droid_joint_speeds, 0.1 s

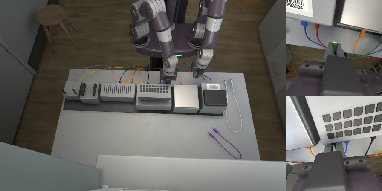R joints -35 10 27 112 -6 26 40, 340 -5 48, 9 0 -100, 0 -100 0, 15. L joints -3 -7 26 130 0 30 3, 294 175 83, 0 0 -100, 0 -100 0, 15. Torso joints 623. Base. Camera 914 -105 1139, -41 -4 -91, -5 100 -2

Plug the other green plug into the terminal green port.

[0.00, 0.00, 0.00, 0.00, 0.00, 0.00, 0.00, 0.91, 0.00, 0.00, 0.00, 0.00, 0.00, 0.00, 0.00, 0.93, 0.000, 0.000, 0.000, 0.00]
